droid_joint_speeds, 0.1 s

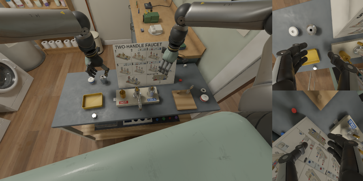R joints 111 51 -121 98 -74 12 7, 534 -342 160, -2 2 -100, -61 79 2, 56, tips 0 -38 145, 23 36 147, 0 36 147, -23 35 147. L joints 108 11 -121 79 -65 22 -138, 603 74 166, 1 0 -100, -44 -90 0, 57, tips 0 38 145, 23 -37 147, 0 -37 147, -23 -36 147. Torso joints 760. Base. Head -16 58. Camera 122 -21 672, 51 -14 -85, -27 -96 0

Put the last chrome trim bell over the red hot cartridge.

[-0.07, -0.04, 0.03, -0.24, -0.08, 0.07, 0.34, 0.55, 0.000, 0.000, 0.000, 0.000, 0.000, 0.000, 0.000, 0.000, 0.000, 0.000, 0.000, 0.000, 0.00, 0.00, 0.00, 0.00, 0.00, 0.00, 0.00, 0.54, 0.000, 0.000, 0.000, 0.000, 0.000, 0.000, 0.000, 0.000, 0.000, 0.000, 0.000, 0.000, 0.000, 0.000, 0.000, 0.00, 0.00, 0.00]
